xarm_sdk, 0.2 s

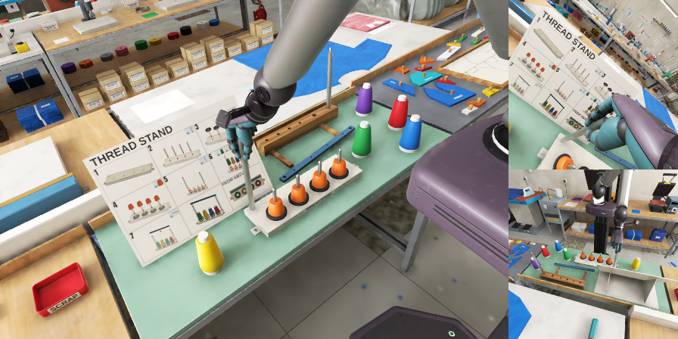R 477 312 222, 1 2 -100, 98 20 2, 6, tips 13 35 124, 24 53 125, 6 60 125, -10 43 56, -22 42 51. Base. Camera -110 528 690, 71 -29 -64, -46 -88 -11
arm.set_servo_cartesian([477.1, 311.6, 221.9, 179.1, -1.0, 101.6])
arm.set_gripper_position(50)
arm.move_thumb(13.3, 35.4, 124.2)
arm.move_index(23.9, 52.5, 125.4)
arm.move_middle(5.8, 59.5, 124.8)
arm.move_ring(-10.1, 43.2, 55.7)
arm.move_little(-22.0, 41.9, 51.0)
base.move(0.0, 0.0, 0.0)

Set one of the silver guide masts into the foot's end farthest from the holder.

arm.set_servo_cartesian([477.6, 312.7, 220.3, 178.7, -0.7, 82.4])
arm.set_gripper_position(0)
arm.move_thumb(16.2, 48.7, 120.2)
arm.move_index(22.1, 46.8, 123.3)
arm.move_middle(5.7, 51.8, 121.8)
arm.move_ring(-10.4, 42.7, 55.9)
arm.move_little(-21.6, 41.9, 51.0)
base.move(0.0, 0.1, 0.0)
